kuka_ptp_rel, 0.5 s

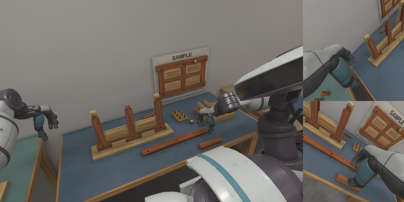R joints 113 60 -94 139 45 -81 84, 572 -162 951, 0 0 -100, 100 -1 0, 54, tips 22 21 153, 34 95 155, 9 95 155. L joints 132 83 -90 89 99 -67 -12, 699 617 1136, 0 0 -100, -96 30 0, 61, tips 21 -17 153, 34 -99 155, 9 -99 154. Torso joints 429. Base. Camera -65 370 1610, 82 -28 -50, -37 -93 -9

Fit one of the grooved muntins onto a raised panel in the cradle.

R: PTP_REL {A1 -7.03, A2 -0.34, A3 -3.96, A4 -2.41, A5 -9.81, A6 4.14, A7 2.18}
L: PTP_REL {A1 -0.01, A2 0.10, A3 0.00, A4 0.22, A5 -0.08, A6 0.02, A7 0.12}
L: GRIP(61.2)
